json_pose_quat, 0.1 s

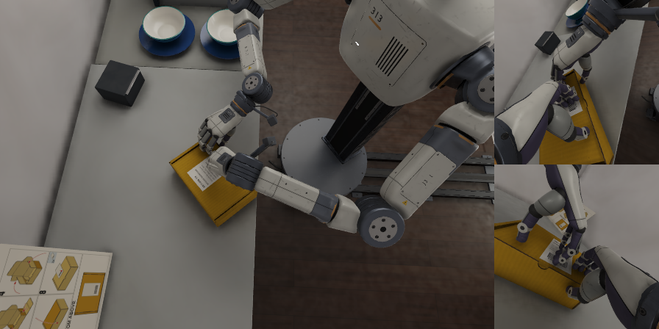R 538 -116 860, 45 10 -89, 89 6 45, 39, tips 15 21 125, 22 73 125, 4 77 127, -12 73 121, -28 75 109. L 535 -25 877, -9 11 -99, -20 97 12, 59, tips 15 -10 125, 21 -84 125, 5 -84 125, -13 -85 122, -27 -85 111. Base. Camera 662 229 1728, -19 -26 -95, -83 55 1
{"right": {"position": [0.538, -0.116, 0.860], "rotation": [0.136, 0.659, 0.714, 0.192], "gripper": 0.039, "thumb": [0.015, 0.021, 0.125], "index": [0.022, 0.073, 0.125], "middle": [0.004, 0.077, 0.127], "ring": [-0.012, 0.073, 0.121], "little": [-0.028, 0.075, 0.109]}, "left": {"position": [0.535, -0.025, 0.877], "rotation": [0.038, 0.104, -0.992, -0.057], "gripper": 0.059, "thumb": [0.015, -0.010, 0.125], "index": [0.021, -0.084, 0.125], "middle": [0.005, -0.084, 0.125], "ring": [-0.013, -0.085, 0.122], "little": [-0.027, -0.085, 0.111]}, "base": [0.000, 0.000, 0.000]}

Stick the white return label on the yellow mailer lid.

{"right": {"position": [0.540, -0.116, 0.853], "rotation": [0.130, 0.661, 0.715, 0.186], "gripper": 0.035, "thumb": [0.015, 0.023, 0.124], "middle": [0.004, 0.073, 0.126], "little": [-0.028, 0.074, 0.109]}, "left": {"position": [0.529, -0.023, 0.869], "rotation": [0.045, 0.103, -0.991, -0.066], "gripper": 0.061, "middle": [0.004, -0.086, 0.126], "ring": [-0.013, -0.084, 0.122], "little": [-0.028, -0.087, 0.109]}}
